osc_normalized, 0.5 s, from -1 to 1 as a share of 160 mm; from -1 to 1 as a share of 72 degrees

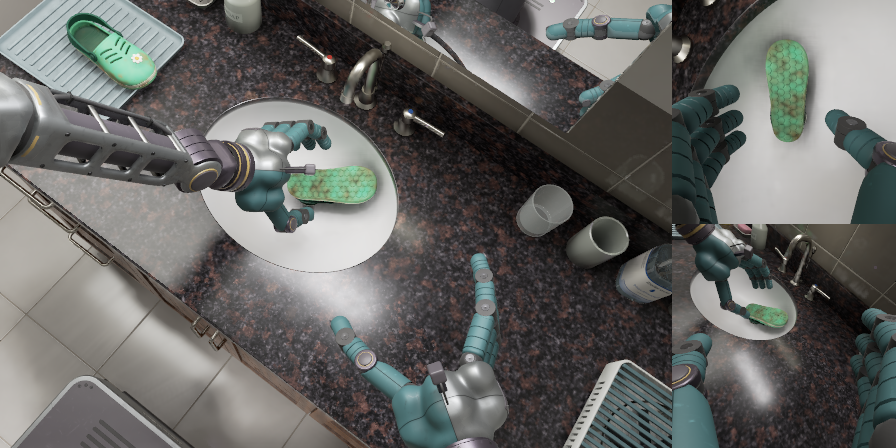R 759 -319 1043, 64 65 -41, 77 -57 28, 202, tips 0 -119 232, 37 116 235, 0 116 235, -37 116 235. L 912 -4 835, 56 -25 -79, -75 -55 -36, 117, tips 0 74 232, 37 -71 235, 0 -71 235, -37 -71 235. Camera 484 -266 1911, 33 13 -93, 59 -81 9

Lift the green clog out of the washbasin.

[0.000, 0.000, 0.000, 0.000, 0.000, 0.000, -1.00, 0.000, 0.000, 0.000, 0.000, 0.000, 0.000, 0.000, 0.000, 0.000, 0.000, 0.000, 0.000, 0.038, 0.009, -0.122, -0.001, 0.012, 0.000, -0.02, 0.000, -0.052, 0.000, 0.000, 0.053, 0.000, 0.000, 0.053, 0.000, 0.000, 0.056, 0.000]
